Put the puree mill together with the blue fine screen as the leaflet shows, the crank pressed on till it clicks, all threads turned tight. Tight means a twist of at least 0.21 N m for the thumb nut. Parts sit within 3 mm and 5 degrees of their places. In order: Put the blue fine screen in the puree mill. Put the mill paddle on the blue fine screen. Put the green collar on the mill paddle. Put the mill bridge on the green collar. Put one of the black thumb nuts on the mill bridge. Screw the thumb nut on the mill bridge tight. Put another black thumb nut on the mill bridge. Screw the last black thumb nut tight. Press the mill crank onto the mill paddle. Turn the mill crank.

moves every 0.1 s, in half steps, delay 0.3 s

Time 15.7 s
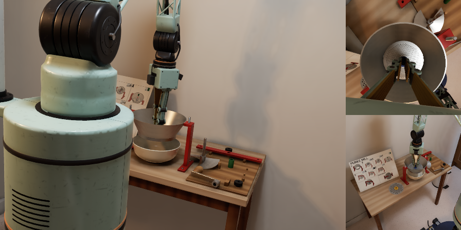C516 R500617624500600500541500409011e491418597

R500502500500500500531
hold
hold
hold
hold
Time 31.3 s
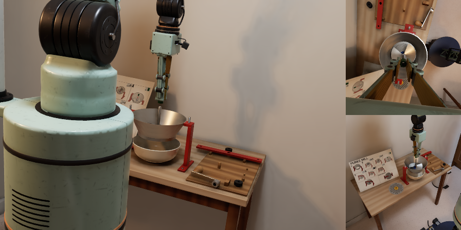C516 R500584624500600500469500405020e484394575

R500562500
R500566500
R500562500
R500552500
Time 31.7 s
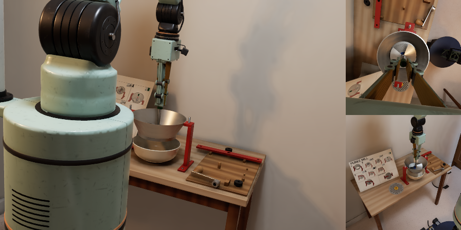C516 R500592624500600499469499405020e486399581

R499536498
R500524500
R500512500
hold
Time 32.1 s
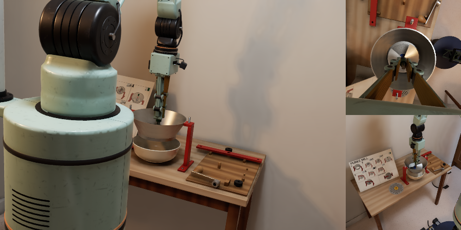C516 R500605624500600499469499405020e489408589

hold
R500504500500500500528
hold
hold
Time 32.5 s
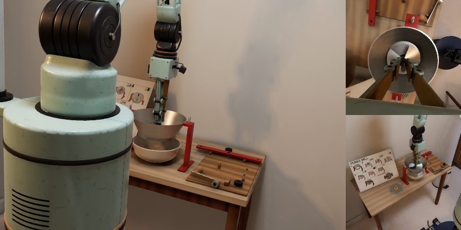C516 R500608624500600500469500405020e489410591

hold
hold
hold
R500484500
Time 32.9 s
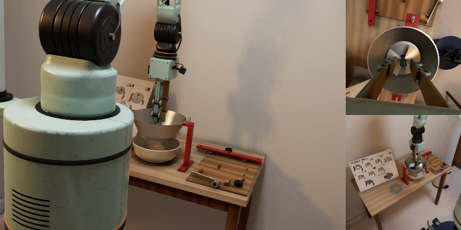C516 R500608624500600500469500405048e490411592

R500458500
R500430500
R500410500
R520408506
R553422514498502501500
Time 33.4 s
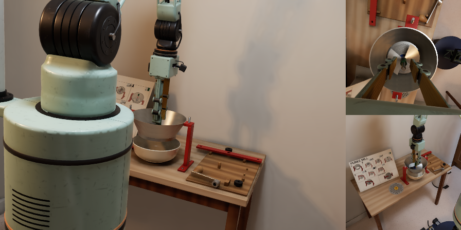C516 R500604624500600500469500405048e489408589

R586456523498502501507
R606496527498502501500
R610528527
R611546529499502498500
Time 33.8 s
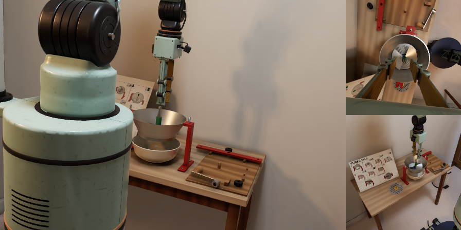C516 R504586625500600501469501405048e488395576

R608554526
R605560525501502497500
R603566526503502496500
R601568525
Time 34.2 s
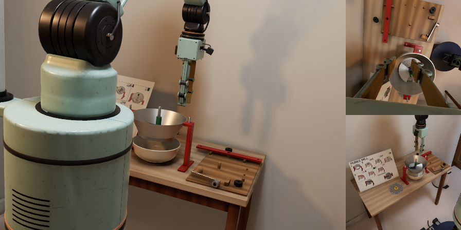C516 R526589631499600499468499405055e502402578

R598572524502502495500
R596574525502504495500
R593578524
R590582521
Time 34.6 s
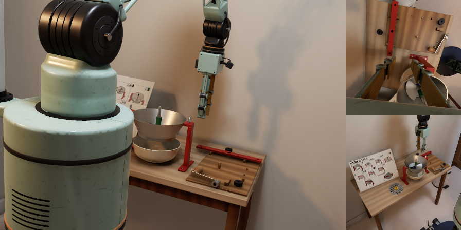C516 R547602637498600499467498406055e518417584

R585584519
R573582518505502496500
R554570512
R535558508
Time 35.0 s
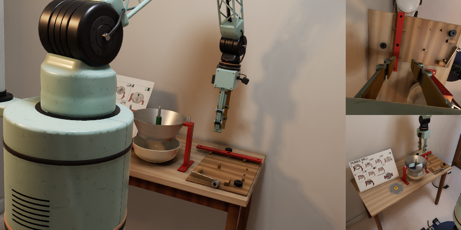C516 R567617642498600498466498406055e531434590

R517538503
R507518501
hold
hold
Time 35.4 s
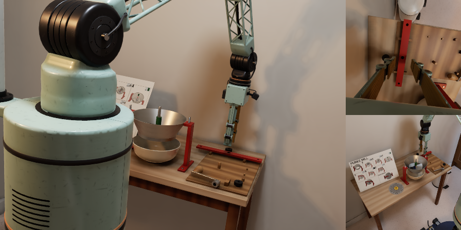C516 R578632645498600499465498406055e541449593

hold
R500518500
R500534500
R500546500
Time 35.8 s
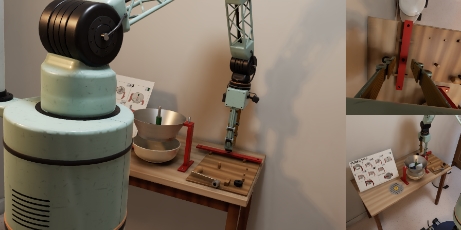C516 R579634645500600500465500406055e541450593

R500542500
R500530500
R499518498
R499508498
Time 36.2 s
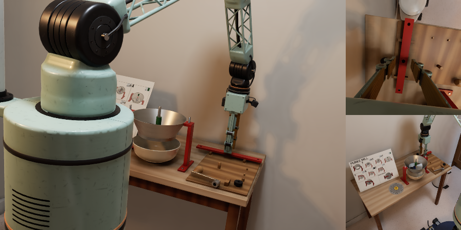C516 R579640645500600500465500406055e542455595

R500502500
hold
R500498500500500500460
R500500500500500500460
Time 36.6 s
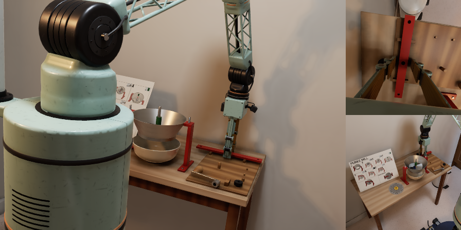C516 R579644645500600500465500406055e543458596

R500500500500500500460
R500500500500500500460
R500500500500500500466
hold
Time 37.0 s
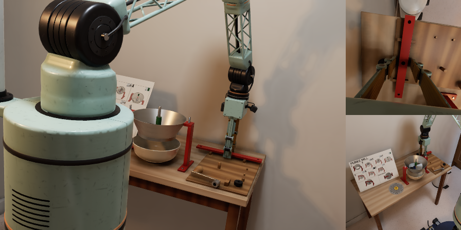C516 R579644645500600500465500406048e543458596

hold
hold
hold
hold
R500464500
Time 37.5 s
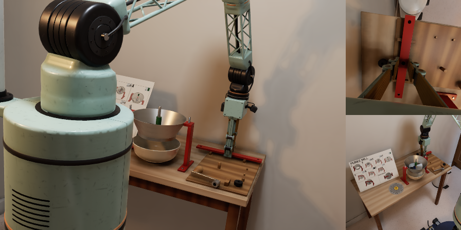C516 R579644645500600500465500406029e543458596

R497426499
R490390498
R483382497
R467380491
R452382487
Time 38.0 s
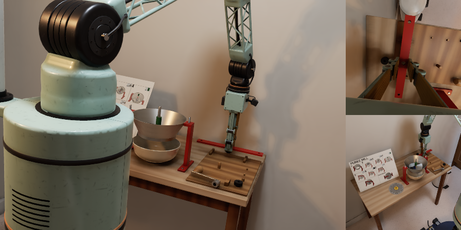C516 R579634644501600501465501406029e541452594

R437394484
R422406480
R407418478
R399428475
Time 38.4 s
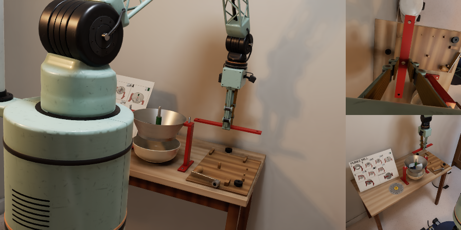C516 R571610643501600502465502406029e533431587

R391442472
R386454470
R383464469
R382472470
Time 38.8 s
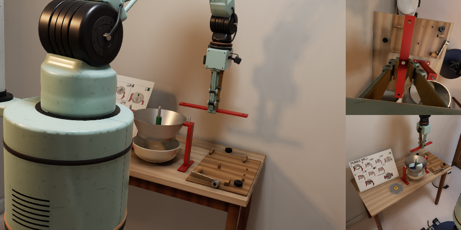C516 R552593638502600502465502406029e518413581

R379482469
R378490467
R383498469
R397506474
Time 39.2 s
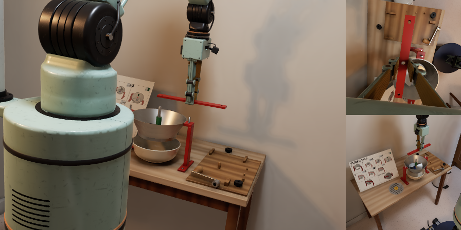C516 R527586631502600501465502406029e502401577

R423514482
R449516487
R474512492
hold
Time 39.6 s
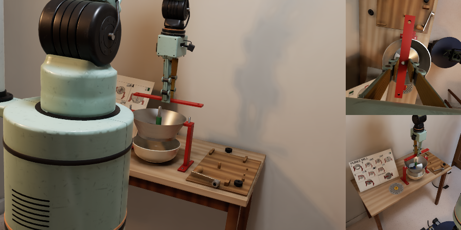C516 R504587625502600501465502406029e488396576

hold
hold
R500510500
R500524500
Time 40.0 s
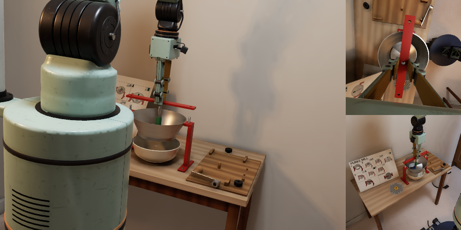C516 R500589624500600500465500406029e485396578

R500536500
R500540500
R498540501
R498538501
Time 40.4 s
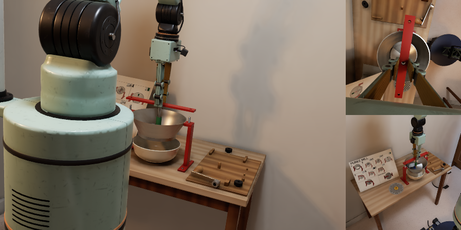C516 R500592624500600500465500406029e486398580

R497534499
R498526501
R497514499
hold
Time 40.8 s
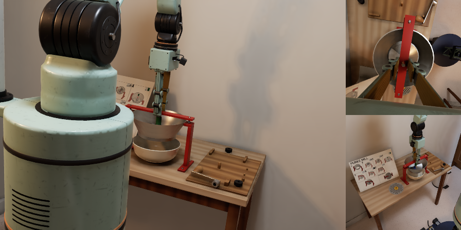C516 R499600624500600500465500406029e488404586

hold
R498502501
hold
hold
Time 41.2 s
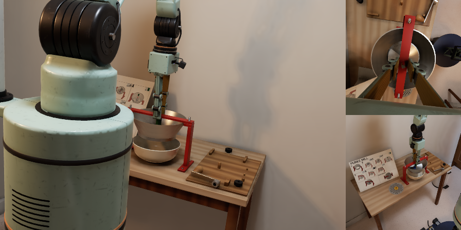C516 R499603624500600500465500406029e488406588

R498502501500500500525
hold
hold
hold
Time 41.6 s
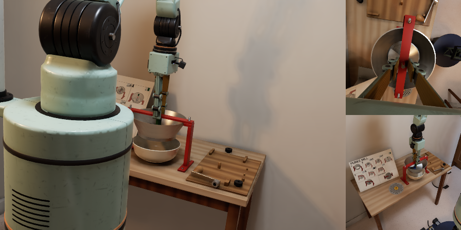C516 R499603624500600500465500406029e488406588

hold
hold
R501486502
R500458500
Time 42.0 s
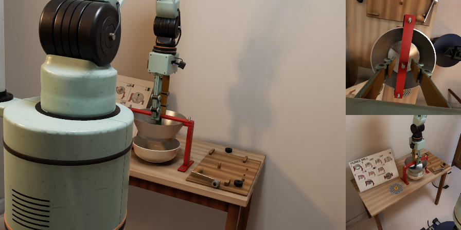C516 R499603624500600500465500406055e488407588

R508428503500494500500
R522410509500484500500
R548424521498474501500
R577462536498464501500
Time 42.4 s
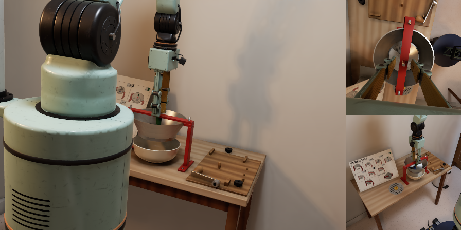C516 R499598624500600500465500406054e487404586

R600506548498458501500
R606534551498452501500
R603546548500450500500
R601554545501448497500
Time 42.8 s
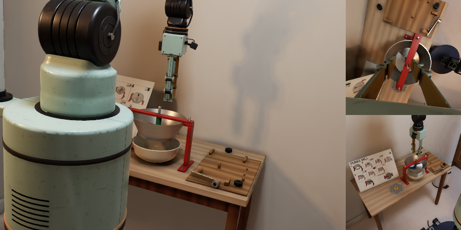C516 R511585630500600500486500401055e489396576

R600560543503446496500
R597562545505444496500
R594564544505444496500
R594568544503444496500
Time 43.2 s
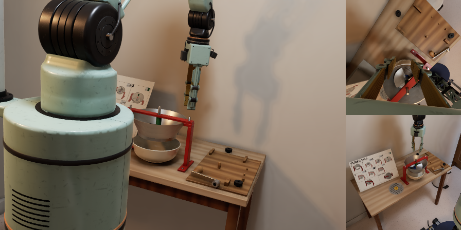C516 R532595640498600498523499403054e504408584

R593572542503446496500
R592574540505448496500
R589574542505450496500
R588576540505452496500
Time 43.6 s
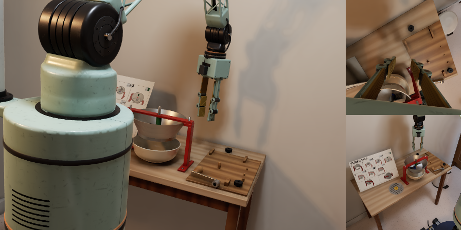C516 R552608649498600498560499420054e518424591

R585578539505454496500
R576574535505462496500
R562564528505470496500
R543552520505480496500
